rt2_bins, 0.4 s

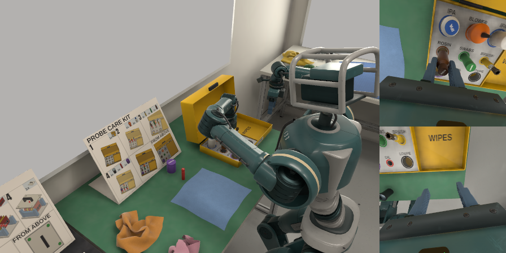R 336 -366 984, 2 -1 -100, 20 -98 1, 61. L 443 -105 900, 1 0 -100, -1 -100 0, 26. Base. Camera -109 932 1753, 49 -67 -56, -81 -59 0

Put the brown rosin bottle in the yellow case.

0 128 128 128 128 128 128 115 128 128 121 128 128 128 200 128 128 128
